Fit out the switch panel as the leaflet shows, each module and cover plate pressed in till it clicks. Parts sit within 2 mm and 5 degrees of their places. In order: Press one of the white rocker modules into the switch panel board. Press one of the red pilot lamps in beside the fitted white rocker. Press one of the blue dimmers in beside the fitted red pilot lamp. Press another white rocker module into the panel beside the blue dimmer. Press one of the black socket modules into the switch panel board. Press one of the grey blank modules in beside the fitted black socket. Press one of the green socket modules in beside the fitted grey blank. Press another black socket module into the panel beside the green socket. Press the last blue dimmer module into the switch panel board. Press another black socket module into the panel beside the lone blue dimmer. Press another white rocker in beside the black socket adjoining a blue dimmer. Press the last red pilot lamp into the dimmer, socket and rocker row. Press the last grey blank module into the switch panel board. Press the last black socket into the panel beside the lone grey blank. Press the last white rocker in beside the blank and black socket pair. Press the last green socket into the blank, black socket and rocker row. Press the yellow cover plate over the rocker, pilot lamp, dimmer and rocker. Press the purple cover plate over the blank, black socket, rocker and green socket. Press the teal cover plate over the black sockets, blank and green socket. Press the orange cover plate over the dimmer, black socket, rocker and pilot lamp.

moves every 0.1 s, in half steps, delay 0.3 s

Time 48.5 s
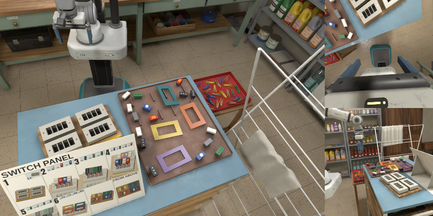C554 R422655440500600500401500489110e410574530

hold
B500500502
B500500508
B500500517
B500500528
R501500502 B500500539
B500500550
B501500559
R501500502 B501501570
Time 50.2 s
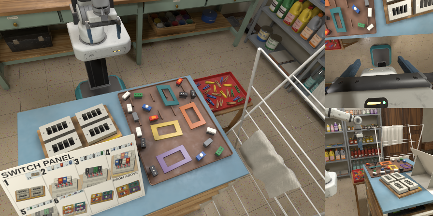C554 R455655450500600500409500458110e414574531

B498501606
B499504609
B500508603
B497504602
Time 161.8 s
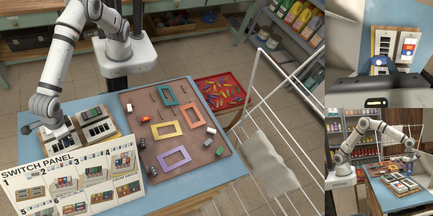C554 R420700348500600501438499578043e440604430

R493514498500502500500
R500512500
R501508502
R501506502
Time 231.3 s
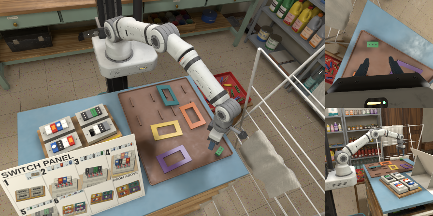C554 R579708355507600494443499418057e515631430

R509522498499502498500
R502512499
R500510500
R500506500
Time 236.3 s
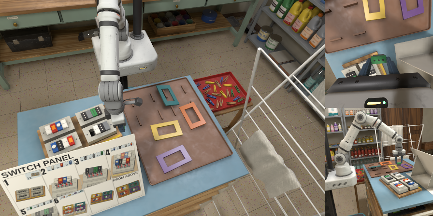C554 R473699366509600503528500404043e461591444

R419516501500480500500
R445520500500488500500
R473518502498494501500
R493514501
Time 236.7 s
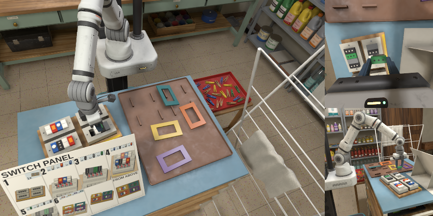C554 R452700366509599504544500410043e452592442

R500510500
R500508500
R500506500
R501504502
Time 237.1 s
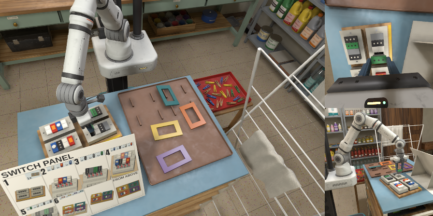C554 R442704367509600505552499414043e448594441

hold
hold
hold
R499510498502498499500
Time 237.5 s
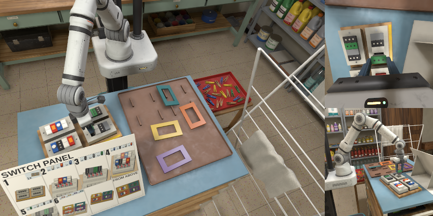C554 R442706367509600504552499414043e448594440

R499522498503498497500
R499530498
R500528500
R500530503
R500536500
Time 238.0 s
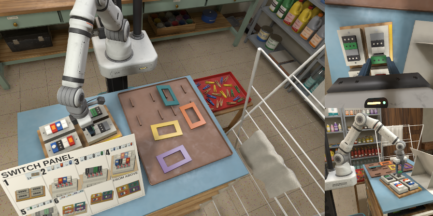C554 R442708366509599506552500415043e448595438

R500540500
R501542502
R501534502
hold
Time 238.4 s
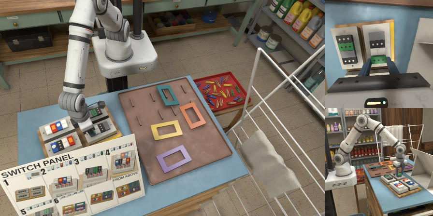C554 R441714366510599506552500415043e447598435

R501526502
hold
R501522502
R501510502
R500498500
R500496500
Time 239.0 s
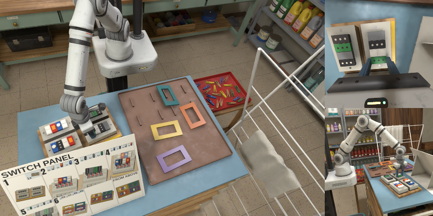C554 R441717366510599505552499415043e447599433

hold
hold
R500496500502500499511
hold
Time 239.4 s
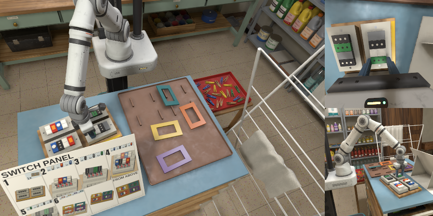C554 R441717366510599506552500415043e447599434

R500496500500500500500
hold
hold
hold
R504490502
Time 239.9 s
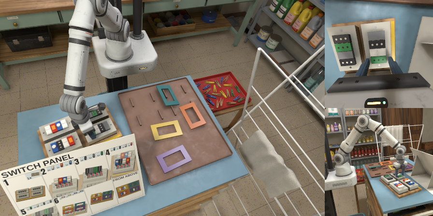C554 R441716366510599506552500415054e447599434

R510470502
R526454506500502500540
R550452509500506503540
R576462514500508503540
R595478515500508503540
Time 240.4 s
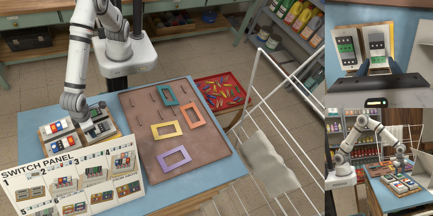C554 R442714366510599506552500415054e448598435

R602492517498508504536
R604502519498508504500
R604508519500510503500
R605510518500510503500
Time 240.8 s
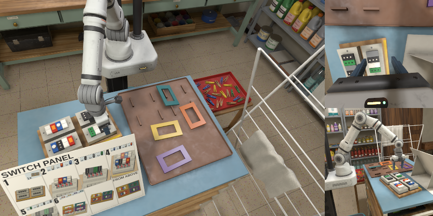C554 R460706369508600505547501412077e455593441

R605510518498508504500
R605508518497508503500
R604510519498510501500
R604510519498510501500
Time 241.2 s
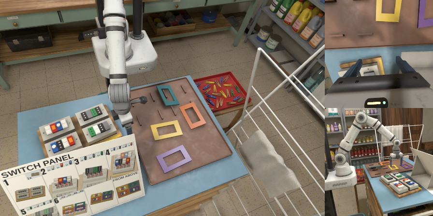C554 R482707373505600504541501409099e465591444

R605512518498508504500
R605514518498508504500
R597522517498508501500
R584532515498508501500
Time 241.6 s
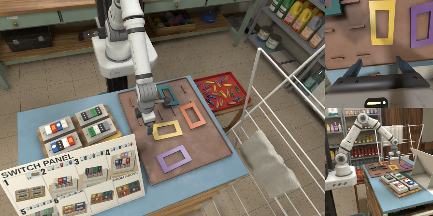C554 R504709377502600502535501406099e476593445

R563538512498506501500
R541540507
R518534503
R506524500
